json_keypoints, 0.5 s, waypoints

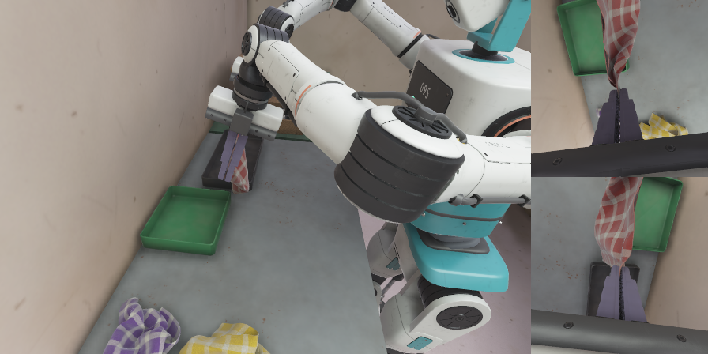R 534 -82 265, 28 0 -96, 96 1 28, 3. L 533 127 265, 28 0 -96, -96 0 -28, 3. Base. Camera 409 623 624, 7 -81 -58, -99 -11 4
{"right": {"points": [501.0, -81.9, 380.7, 523.3, -82.2, 262.3, 545.0, -82.1, 268.5]}, "left": {"points": [499.3, 126.8, 380.7, 521.8, 127.2, 262.2, 543.8, 127.2, 268.6]}, "base": [0.0, 0.0, 0.000]}

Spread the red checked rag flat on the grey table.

{"right": {"points": [463.5, -82.9, 326.7, 485.4, -82.5, 208.3, 504.7, -82.4, 213.5]}, "left": {"points": [462.9, 127.9, 327.1, 484.4, 127.8, 208.6, 503.7, 127.8, 213.8]}}
